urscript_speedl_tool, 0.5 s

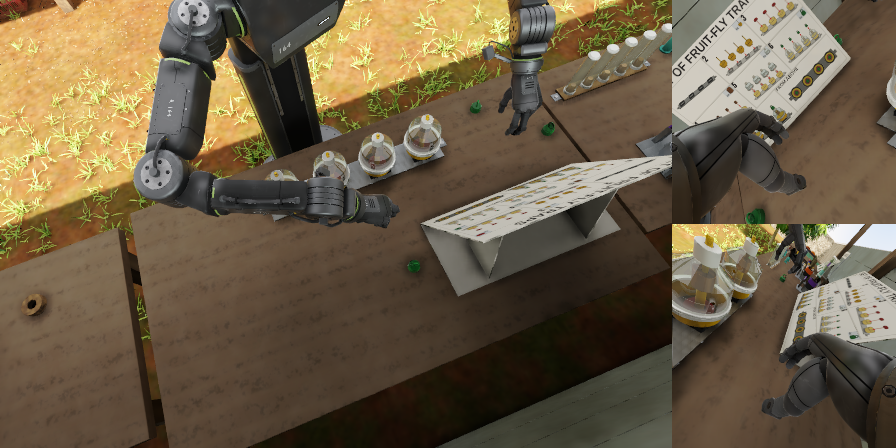R 24 745 320, -1 100 4, 98 0 22, 52, tips 13 7 104, 20 71 105, 5 72 105, -8 34 55, -18 34 49. L 351 737 556, -5 100 0, -17 -1 99, 52, tips 12 -7 105, 20 -71 105, 5 -71 105, -9 -34 55, -18 -34 49. Base. Camera 841, -8 92 38, 100 8 0

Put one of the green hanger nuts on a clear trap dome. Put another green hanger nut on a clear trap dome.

speedl(in_tool([-0.155, 0.104, 0.035, 0.00, -0.03, 0.46]), a=5) # right
rq_move(90) # right
set_thumb([0.000, 0.000, 0.000]) # right
set_index([0.000, 0.000, 0.000]) # right
set_middle([0.000, 0.000, 0.000]) # right
set_ring([0.000, 0.000, 0.000]) # right
set_little([0.000, -0.002, 0.002]) # right
speedl(in_tool([-0.210, 0.004, 0.044, 0.01, -0.06, -0.19]), a=5) # left
rq_move(90) # left
set_thumb([0.000, 0.000, 0.000]) # left
set_index([0.000, 0.000, 0.000]) # left
set_middle([0.000, 0.000, 0.000]) # left
set_ring([0.000, 0.000, 0.000]) # left
set_little([0.000, 0.000, 0.000]) # left
set_base([0.000, 0.000, 0.000])
